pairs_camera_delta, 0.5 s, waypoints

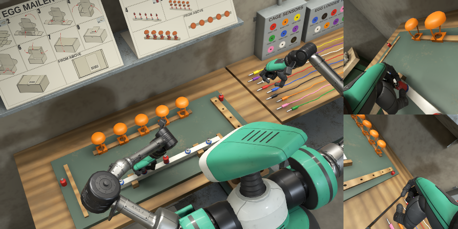R 404 -119 1645, 7 70 71, -79 -39 46, 10, tips 17 30 106, 18 65 108, 6 44 74, -10 40 66, -21 39 60. L -107 212 1545, 8 70 71, 100 -5 -6, 8, tips 18 -30 106, 18 -63 108, 6 -44 66, -10 -40 59, -21 -39 53. Base. Camera 1306, -9 -70 -71

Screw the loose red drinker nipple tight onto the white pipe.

R: position x=+0 y=+0 z=+0 rotation rx=+0.0 ry=+0.1 rz=+0.0 grip=+1 thumb thumb_x=+0 thumb_y=+0 thumb_z=+0 index index_x=+1 index_y=-1 index_z=+0 middle middle_x=+0 middle_y=+0 middle_z=+0 ring ring_x=+0 ring_y=+0 ring_z=-1 little little_x=+0 little_y=+0 little_z=+0 | L: position x=-3 y=+2 z=+2 rotation rx=+4.6 ry=+45.3 rz=+46.0 grip=-8 thumb thumb_x=+1 thumb_y=-11 thumb_z=-5 index index_x=+3 index_y=+12 index_z=-6 middle middle_x=+0 middle_y=-1 middle_z=-4 ring ring_x=-1 ring_y=-2 ring_z=-2 little little_x=+0 little_y=-1 little_z=-1 | base forward=+0 left=+0 turn_left=+0.0
